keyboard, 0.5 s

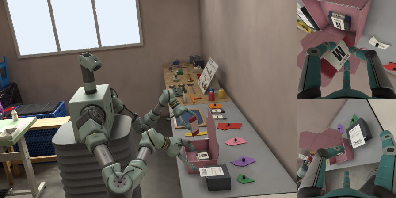R 124 723 1260, 74 57 35, -52 82 -25, 117, tips 0 -15 146, 80 46 142, -80 47 142. L 179 765 1650, 51 73 -46, -36 67 65, 47, tips 0 15 146, 35 -19 149, -35 -19 148. Base. Camera 934, -3 32 95, 99 11 0

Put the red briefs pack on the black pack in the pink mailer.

R> x1 L> d4 f1 s42 i30 e25 l22 x15
